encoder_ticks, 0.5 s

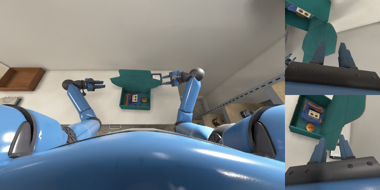R joints 13 9 121 50 -109 73, 501 -150 328, 31 67 -68, 76 25 60, 33. L joints 37 16 90 56 -104 -80, 531 332 233, 42 -69 -59, 85 52 -1, 34. Torso joints 811. Base. Head 0 63. Camera 93 0 897, 46 0 -89, 0 -100 0
2199,2154,3421,2612,809,2883,33,2469,2226,3071,2682,867,1135,34,811,0,0,2048,2048,2764

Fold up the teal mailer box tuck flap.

2183,2249,3308,2652,760,3086,33,2448,2332,2880,2721,819,1016,34,811,0,0,2048,2048,2764
